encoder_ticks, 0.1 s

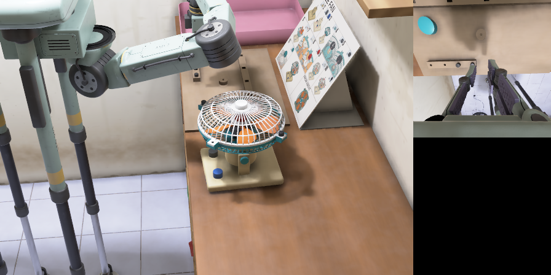R joints 19 108 -78 121 -68 91 101, 501 279 117, -1 -1 -100, 6 -100 1, 24. Torso joints 609. Base. Camera 578 -1473 1084, -3 81 -59, 100 2 -3
2260,3274,1164,3424,1272,3086,3199,24,609,0,0,2048

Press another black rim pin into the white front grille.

2164,3260,1104,3399,1229,3047,3244,24,610,0,0,2048
